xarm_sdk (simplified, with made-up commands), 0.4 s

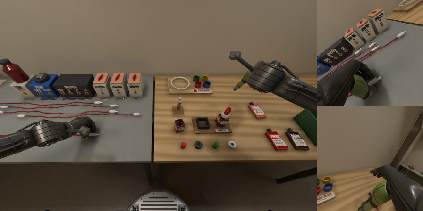R 538 -367 224, 46 -9 -88, 56 -74 36, 96, tips 15 -12 123, 21 106 124, 4 106 125, -13 107 122, -28 104 102. L 397 315 15, 0 -9 -100, -100 -2 0, 24, tips 15 -27 125, 21 -66 125, 4 -66 125, -12 -67 122, -28 -69 109. Base. Head 0 50. Camera 99 0 574, 64 0 -77, 0 -100 0
right.set_servo_cartesian([538.1, -366.6, 224.4, 157.6, -17.1, 43.9])
right.set_gripper_position(850)
right.move_thumb(15.0, -12.1, 123.1)
right.move_index(21.1, 105.7, 124.2)
right.move_middle(4.0, 106.4, 125.3)
right.move_ring(-12.5, 106.7, 121.6)
right.move_little(-28.1, 104.4, 102.2)
left.set_servo_cartesian([396.9, 315.4, 15.2, 179.8, -5.2, -88.7])
left.set_gripper_position(214)
left.move_thumb(14.6, -27.0, 124.6)
left.move_index(21.0, -66.1, 125.1)
left.move_middle(4.2, -66.2, 124.8)
left.move_ring(-12.4, -67.2, 121.7)
left.move_little(-27.8, -69.3, 108.9)
base.move(0.0, 0.0, 0.0)
head.move(0.0, 49.9)

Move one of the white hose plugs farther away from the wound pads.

right.set_servo_cartesian([538.0, -366.8, 224.6, 157.6, -17.1, 43.9])
right.move_thumb(14.9, -12.0, 123.1)
right.move_index(21.1, 105.6, 124.3)
right.move_middle(3.9, 106.3, 125.3)
right.move_ring(-12.6, 106.7, 121.6)
right.move_little(-28.2, 104.3, 102.2)
left.set_servo_cartesian([393.5, 312.3, 12.6, 179.8, -5.1, -91.7])
left.set_gripper_position(119)
left.move_thumb(14.6, -33.0, 124.6)
left.move_index(21.0, -62.1, 125.1)
left.move_middle(4.2, -62.2, 125.8)
left.move_ring(-12.4, -62.2, 121.7)
left.move_little(-27.8, -64.3, 108.9)
base.move(-0.1, 0.3, 0.0)
